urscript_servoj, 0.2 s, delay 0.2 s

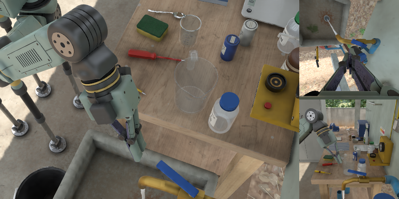R joints 72 119 -55 60 -96 102 -106, 726 -387 305, 48 -31 -82, 88 22 43, 0. Torso joints 531. Camera 826 -581 907, -17 44 -88, 94 35 0
servoj([1.2650, 2.0702, -0.9663, 1.0445, -1.6822, 1.7753, -1.8554])
rq_move(255)
set_torso([0.531])

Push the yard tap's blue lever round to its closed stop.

servoj([1.2672, 2.0529, -0.9696, 1.0511, -1.6883, 1.7599, -1.8126])
rq_move(254)
